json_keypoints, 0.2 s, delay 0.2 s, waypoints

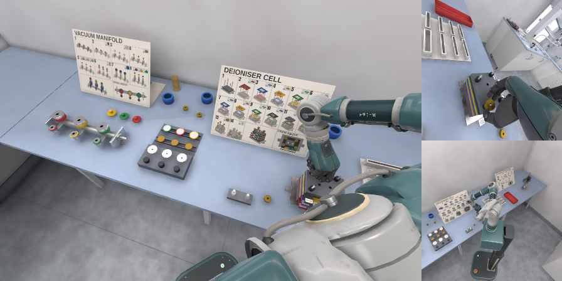R 215 -477 134, 0 -1 -100, -100 0 0, 30, tips 15 24 124, 23 69 125, 7 69 125, -10 40 66, -22 39 60. Base. Head -27 55. Camera 116 -39 717, 51 -25 -82, -45 -89 0
{"arm": {"points": [215.0, -476.1, 253.7, 239.7, -476.8, 133.7, 189.9, -477.0, 133.8], "thumb": [14.8, 24.4, 124.2], "index": [23.5, 68.9, 125.4], "middle": [6.6, 69.2, 125.2], "ring": [-9.7, 40.1, 65.9], "little": [-21.6, 38.7, 59.6]}, "base": [0.0, 0.0, 0.000], "head": [-0.468, 0.961]}

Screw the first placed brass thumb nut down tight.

{"arm": {"points": [214.7, -475.9, 253.7, 234.9, -477.2, 133.7, 194.9, -476.4, 133.7], "thumb": [14.8, 25.5, 124.4], "index": [23.5, 60.4, 125.5], "middle": [6.6, 60.7, 125.2], "ring": [-9.8, 39.8, 66.2], "little": [-21.4, 38.8, 59.7]}, "base": [0.7, 0.3, 0.001]}
